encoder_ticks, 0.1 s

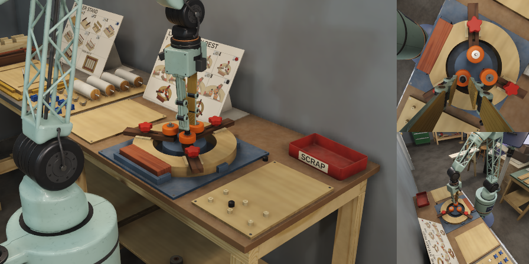R joints 91 8 133 -1 40 70, 23 -467 136, -1 0 -100, 34 -94 0, 32. Torso joints 10. Camera -1154 538 827, 67 -60 -43, -67 -74 -1
3078,2136,3556,2039,2498,2850,32,10

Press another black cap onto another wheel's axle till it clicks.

3111,2143,3513,2045,2539,2853,32,10
